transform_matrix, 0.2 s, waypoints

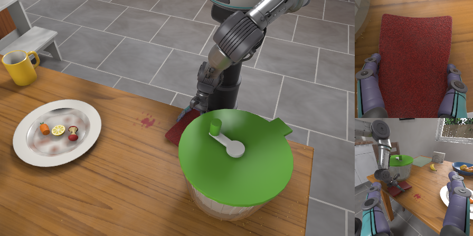R 259 -203 1098, 42 90 -7, 90 -41 11, 83, tips 0 -50 96, 8 49 97, -8 49 97. L 311 137 811, 55 18 -82, 25 -97 -5, 83, tips 0 49 96, 8 -47 97, -8 -51 96. Camera 708 528 1498, -43 -49 -76, -76 65 0
right matrix: -0.066 0.904 0.422 0.259 0.108 -0.414 0.904 -0.203 0.992 0.106 -0.070 1.098; gripper: 0.083; thumb: 0.000 -0.050 0.096; index: 0.008 0.049 0.097; middle: -0.008 0.049 0.097
left matrix: 0.800 0.246 0.547 0.311 0.175 -0.968 0.179 0.137 0.573 -0.048 -0.818 0.811; gripper: 0.083; thumb: 0.000 0.049 0.096; index: 0.008 -0.047 0.097; middle: -0.008 -0.051 0.096

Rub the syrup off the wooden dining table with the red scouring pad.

left matrix: 0.801 0.246 0.546 0.324 0.175 -0.968 0.180 0.118 0.573 -0.049 -0.818 0.811; thumb: 0.000 0.047 0.097; middle: -0.008 -0.049 0.097
